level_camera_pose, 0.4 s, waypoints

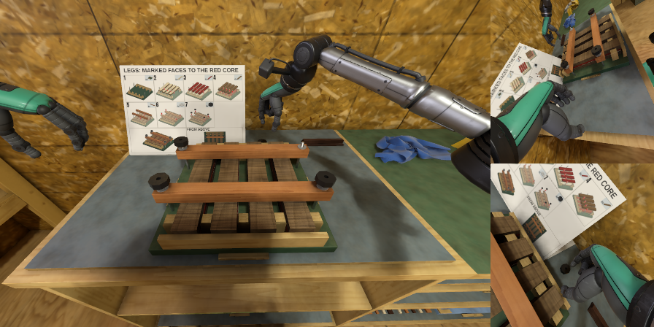R 74 227 487, -1 100 -2, -48 1 88, 29, tips 15 16 124, 15 77 126, 6 44 74, -10 40 66, -22 40 59. L -390 185 284, 0 100 0, -90 0 -44, 55, tips 15 -12 124, 21 -82 126, 4 -81 125, -13 -82 122, -28 -84 109. Base. Head 0 26. Camera 743, 0 62 78, 100 0 0
R519557372499600498452501588029t500500500i500500500m500500500r500500500l500500500 L402546321500600500410500456055t500500500i500500500m500500500r500500500l500500500 B500500500 E500500

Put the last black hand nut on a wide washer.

R516572388499600500462499592029l500500499 Lm500499500
